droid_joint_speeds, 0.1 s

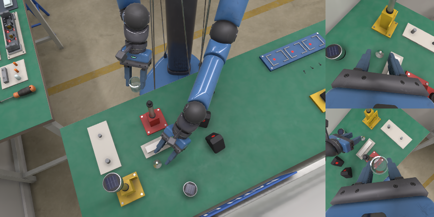R joints -19 -2 138 -15 -108 -159, 450 -149 252, 50 -10 -86, -18 -98 1, 42. L joints -18 23 65 23 -48 146, 664 -47 81, 52 -48 -71, -68 -73 -1, 50. Torso joints 701. Base. Camera 837 2 920, -40 -7 -91, -6 100 -5

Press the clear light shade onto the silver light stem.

[-0.39, 0.09, 0.04, -0.04, -0.14, 0.00, 0.66, 0.00, 0.00, 0.01, 0.00, 0.00, 0.00, 0.47, 0.000, 0.000, 0.000, 0.00]
